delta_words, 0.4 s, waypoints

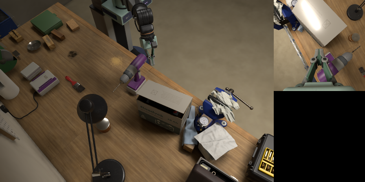R -9 916 725, 10 88 -47, -94 -7 -34, 0. Camera 1225, -8 85 52, 100 9 0

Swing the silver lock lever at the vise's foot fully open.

R right 158 down 64 near 11 tipnear 9 cw 8 tipright 4
